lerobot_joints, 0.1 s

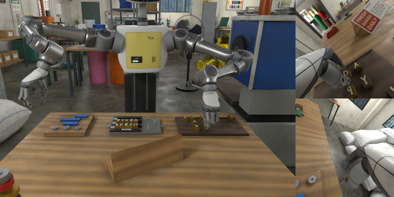R joints 57 99 -61 111 -118 75 -92, 525 -520 133, 0 0 -100, 61 -79 0, 29, tips 15 28 134, 25 73 135, 7 73 135, -11 44 72. L joints 52 61 -68 119 33 -66 72, 638 209 32, 2 -1 -100, -99 13 -2, 11, tips 15 -32 134, 16 -70 135, 7 -47 80, -11 -43 71. Torso joints 655. Base. Camera 1478 -184 478, -93 14 -34, 15 99 0
{"right_j1.pos": 56.9, "right_j2.pos": 98.8, "right_j3.pos": -61.4, "right_j4.pos": 110.8, "right_j5.pos": -118.0, "right_j6.pos": 75.0, "right_j7.pos": -92.4, "right_grip.pos": 28, "right_thumb_x.pos": 14.9, "right_thumb_y.pos": 28.0, "right_thumb_z.pos": 133.9, "right_index_x.pos": 25.3, "right_index_y.pos": 73.4, "right_index_z.pos": 135.5, "right_middle_x.pos": 6.6, "right_middle_y.pos": 72.9, "right_middle_z.pos": 134.9, "right_ring_x.pos": -11.0, "right_ring_y.pos": 43.5, "right_ring_z.pos": 71.5, "left_j1.pos": 51.6, "left_j2.pos": 60.6, "left_j3.pos": -67.5, "left_j4.pos": 119.4, "left_j5.pos": 33.4, "left_j6.pos": -65.7, "left_j7.pos": 71.8, "left_grip.pos": 10, "left_thumb_x.pos": 15.4, "left_thumb_y.pos": -31.5, "left_thumb_z.pos": 134.1, "left_index_x.pos": 16.2, "left_index_y.pos": -69.8, "left_index_z.pos": 135.4, "left_middle_x.pos": 6.9, "left_middle_y.pos": -47.0, "left_middle_z.pos": 79.7, "left_ring_x.pos": -10.8, "left_ring_y.pos": -43.5, "left_ring_z.pos": 71.1, "t1.pos": 655.0, "forward.pos": 0.0, "left.pos": 0.0, "turn_left.pos": 0.0}

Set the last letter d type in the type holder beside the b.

{"right_j1.pos": 56.9, "right_j2.pos": 98.8, "right_j3.pos": -61.4, "right_j4.pos": 110.8, "right_j5.pos": -118.0, "right_j6.pos": 75.0, "right_j7.pos": -92.4, "right_grip.pos": 28, "right_thumb_x.pos": 14.3, "right_thumb_y.pos": 27.6, "right_thumb_z.pos": 133.9, "right_index_x.pos": 25.5, "right_index_y.pos": 73.0, "right_index_z.pos": 135.5, "right_middle_x.pos": 6.9, "right_middle_y.pos": 72.7, "right_middle_z.pos": 135.2, "right_ring_x.pos": -11.0, "right_ring_y.pos": 43.8, "right_ring_z.pos": 71.5, "left_j1.pos": 51.6, "left_j2.pos": 60.6, "left_j3.pos": -67.5, "left_j4.pos": 119.4, "left_j5.pos": 33.4, "left_j6.pos": -65.7, "left_j7.pos": 71.8, "left_grip.pos": 6, "left_thumb_x.pos": 15.4, "left_thumb_y.pos": -33.6, "left_thumb_z.pos": 133.1, "left_index_x.pos": 16.3, "left_index_y.pos": -66.4, "left_index_z.pos": 135.2, "left_middle_x.pos": 6.9, "left_middle_y.pos": -47.1, "left_middle_z.pos": 79.9, "left_ring_x.pos": -10.8, "left_ring_y.pos": -43.7, "left_ring_z.pos": 70.8, "t1.pos": 655.0, "forward.pos": 0.0, "left.pos": 0.0, "turn_left.pos": 0.0}
